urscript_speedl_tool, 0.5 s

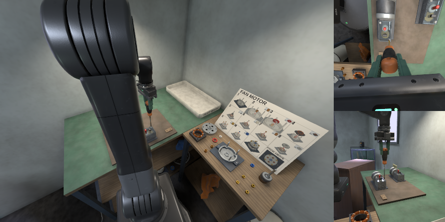R -101 427 536, 0 100 0, -64 0 77, 31. Camera 1528, 0 66 75, 100 0 0

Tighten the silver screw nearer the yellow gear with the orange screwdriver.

speedl(in_tool([-0.001, -0.004, 0.000, 0.00, 0.00, 2.18]), a=5)
rq_move(255)
